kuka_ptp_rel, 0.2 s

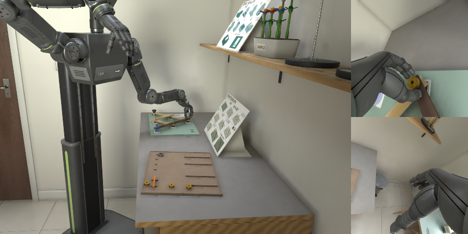R joints -2 123 23 116 -74 62 -141, 455 -306 581, 0 0 -100, 100 0 0, 81, tips 13 -10 103, 18 89 104, 3 90 105, -11 90 102, -24 88 86. L joints 9 15 79 73 -3 -53 -4, 218 690 61, 0 0 -100, -24 -97 0, 32, tips 13 -17 105, 20 -61 106, 5 -62 105, -8 -34 55, -18 -32 48. Torso joints 916. Base. Camera 1067 -1019 657, -46 83 -30, 87 50 3

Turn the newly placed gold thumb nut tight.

R: PTP_REL {A1 -0.21, A2 0.06, A3 0.03, A4 -0.16, A5 0.02, A6 -0.10, A7 -0.08}
L: PTP_REL {A1 0.13, A2 -0.22, A3 0.02, A4 0.16, A5 -0.42, A6 0.12, A7 0.36}
L: GRIP(31.9)
L: SET_little({little_x 0.3, little_y 0.0, little_z 1.2})
